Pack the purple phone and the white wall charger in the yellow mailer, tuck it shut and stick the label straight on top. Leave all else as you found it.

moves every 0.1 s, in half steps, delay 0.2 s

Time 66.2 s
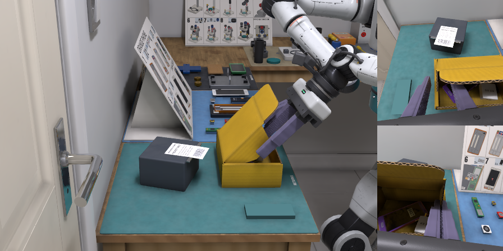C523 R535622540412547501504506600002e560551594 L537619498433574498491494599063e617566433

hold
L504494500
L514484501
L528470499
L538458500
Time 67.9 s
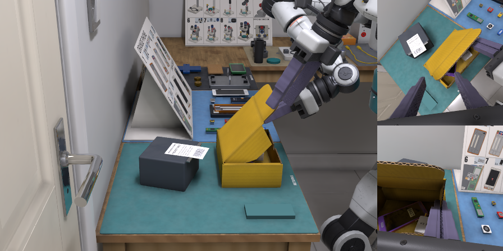C523 R535622540412547501504506600002e560551594 L546592503459591512568521570066e617546435

L461480520479546487500
L457486520477548487500
L455494522477546487500
L457504524479546489500
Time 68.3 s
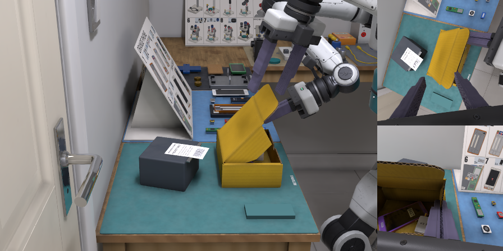C523 R535622540412547501504506600002e560551594 L538587507474596508590521537066e606541448

L467512520480542491500
L483516515484532493500
L494514508490518496500
hold
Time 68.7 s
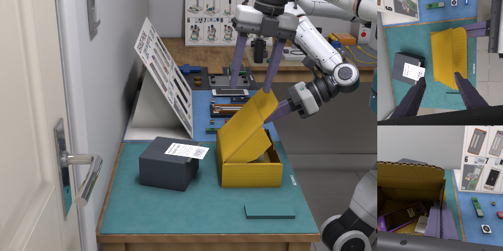C523 R535622540412548501504506600002e560551594 L531589511484599501599516505066e597540463

hold
hold
L508504500500500500500
L516512501500502498500
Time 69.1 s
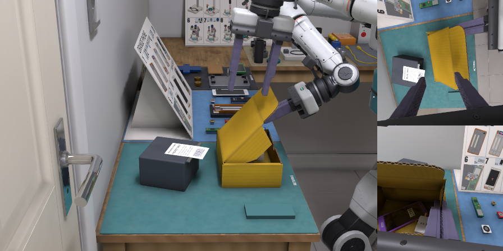C523 R535622540412547501504506600002e560551594 L531590512484599500599516502066e597541464

L520516501500500496500e504500490
L520518501500500494500
L520522501500500492500
L522526501500500490500
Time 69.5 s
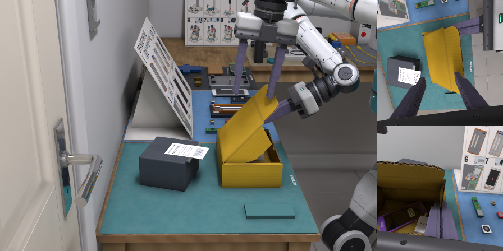C523 R535622540412547501504506600002e560551594 L535593512487599500599513502066e597541462

L520530501501500486500
L518534501501500484500
L512536501501500486500
L508536500501500486500
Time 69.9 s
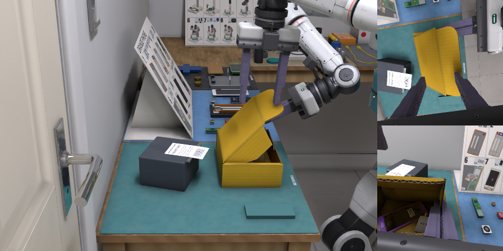C523 R535622540411546501504506600002e560552593 L539598512496600500600504502066e596544462

L504536500499500486500
L500536500499500486500
L498534502501500486500
L496528502501500488500
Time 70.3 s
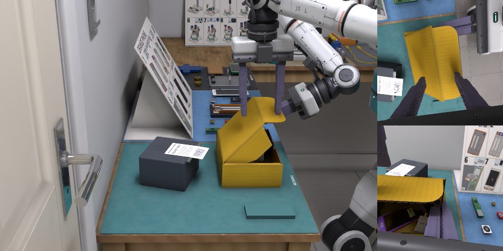C523 R535623540411546501504506600002e560552593 L539605512507600500600493502066e594548466

L496520500500500494500
L498512500500500498500
hold
hold
